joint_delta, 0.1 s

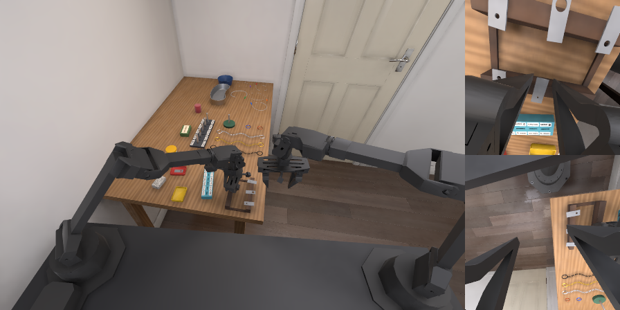R joints 56 15 87 0 79 54, 296 -115 186, -1 -1 -100, -4 100 -1, 66. L joints 54 45 66 0 69 135, 375 38 38, 0 0 -100, -99 15 0, 27. Camera -126 6 730, 71 5 -70, 8 -100 0

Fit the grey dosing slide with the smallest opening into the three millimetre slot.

L500500500500499500497
